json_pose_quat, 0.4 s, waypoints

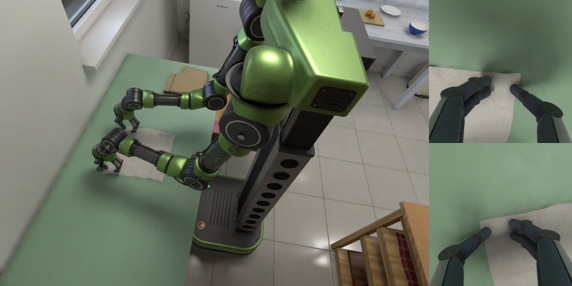R 592 -113 159, -1 0 -100, -100 7 1, 30, tips 0 -25 145, 12 23 147, -12 23 146. L 593 117 159, -1 0 -100, 100 6 -1, 31, tips 0 24 146, 12 -23 147, -12 -23 147. Base. Camera 147 617 1190, 1 -58 -82, -98 -15 9
{"right": {"position": [0.592, -0.113, 0.159], "rotation": [0.002, 0.684, -0.730, -0.002], "gripper": 0.030, "thumb": [0.000, -0.025, 0.145], "index": [0.012, 0.023, 0.147], "middle": [-0.012, 0.023, 0.146]}, "left": {"position": [0.593, 0.117, 0.159], "rotation": [0.004, -0.686, -0.727, 0.002], "gripper": 0.031, "thumb": [0.000, 0.024, 0.146], "index": [0.012, -0.023, 0.147], "middle": [-0.012, -0.023, 0.147]}, "base": [0.000, 0.000, 0.000]}

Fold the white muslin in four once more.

{"right": {"position": [0.584, -0.113, 0.176], "rotation": [0.005, 0.688, -0.725, -0.008], "gripper": 0.035, "thumb": [0.000, -0.028, 0.146], "index": [0.012, 0.024, 0.147], "middle": [-0.012, 0.024, 0.146]}, "left": {"position": [0.584, 0.117, 0.177], "rotation": [0.007, -0.686, -0.727, 0.004], "gripper": 0.035, "thumb": [0.000, 0.027, 0.146], "index": [0.012, -0.024, 0.147], "middle": [-0.012, -0.024, 0.147]}}
